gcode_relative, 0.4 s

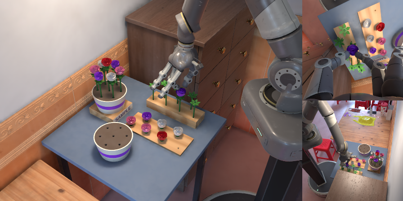R 287 -358 973, 4 1 -100, 92 39 4, 14, tips 0 -21 175, 30 120 161, 0 17 177, -30 119 162. Base. Camera 574 713 1827, -11 -75 -65, -99 15 0

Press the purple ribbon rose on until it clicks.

G91 G1 X0.0 Y0.0 Z0.0 A0.0 B0.0 C0.0 S11.7
M100 (index) 0.0 1.0 -0.2
M100 (middle) 0.0 -1.2 -0.1
M100 (ring) 0.0 1.5 -0.8
